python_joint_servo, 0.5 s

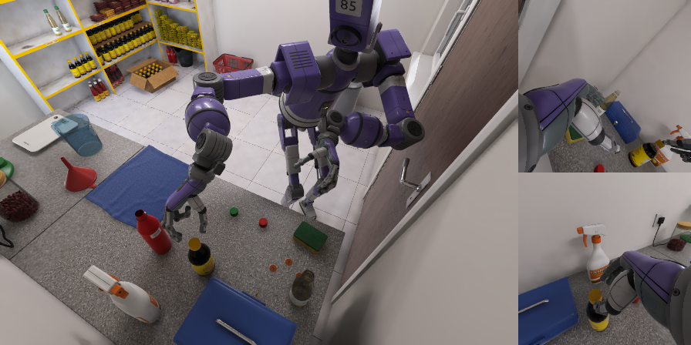R joints 2 95 30 86 54 -66 108, 519 -640 1067, 56 0 -83, 0 -100 0, 42, tips 15 18 124, 24 75 125, 6 75 125, -10 40 66. L joints 94 -5 -84 109 -6 -80 153, 447 -284 1075, 31 -91 -26, -95 -32 0, 86, tips 15 4 124, 21 -97 125, 4 -97 125, -13 -98 121. Torso joints 409. Camera 841 -563 1632, -62 20 -76, 30 95 0
right.servo_j([0.036, 1.660, 0.520, 1.508, 0.942, -1.148, 1.889])
right.gripper.move(0.042)
right.move_thumb(0.015, 0.018, 0.124)
right.move_index(0.024, 0.075, 0.125)
right.move_middle(0.006, 0.075, 0.125)
right.move_ring(-0.010, 0.040, 0.066)
left.servo_j([1.638, -0.081, -1.464, 1.895, -0.096, -1.393, 2.671])
left.gripper.move(0.086)
left.move_thumb(0.015, 0.004, 0.124)
left.move_index(0.021, -0.097, 0.125)
left.move_middle(0.004, -0.097, 0.125)
left.move_ring(-0.013, -0.098, 0.121)
torso.move(0.409)

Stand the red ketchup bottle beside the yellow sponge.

right.servo_j([0.203, 1.621, 0.609, 1.526, 0.956, -1.349, 1.722])
right.move_middle(0.007, 0.075, 0.125)
left.servo_j([1.638, -0.082, -1.464, 1.894, -0.096, -1.393, 2.670])
left.move_thumb(0.015, 0.005, 0.124)
left.move_ring(-0.013, -0.097, 0.122)
